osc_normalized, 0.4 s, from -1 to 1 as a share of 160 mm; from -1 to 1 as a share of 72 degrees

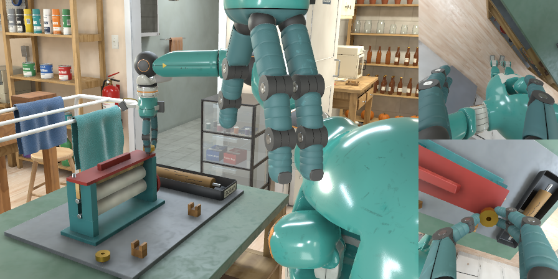R 285 -695 1054, 0 0 -100, -28 -96 0, 23, tips 0 -21 144, 12 19 146, -12 19 146. L 316 196 1325, 0 0 -100, 0 -100 0, 126, tips 0 75 145, 12 -74 147, -12 -74 147. Base. Camera 449 521 1416, -26 -93 -27, -96 27 1

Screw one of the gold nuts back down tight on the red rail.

[0.008, -0.007, -0.007, 0.004, 0.002, -0.657, 0.87, 0.000, 0.000, 0.000, 0.000, 0.000, 0.000, 0.000, 0.000, 0.000, 0.000, 0.000, 0.000, 0.000, 0.000, 0.000, -1.00, 0.000, 0.000, 0.000, 0.000, 0.000, 0.000, 0.000, 0.000, 0.000, 0.000, 0.000, 0.000]
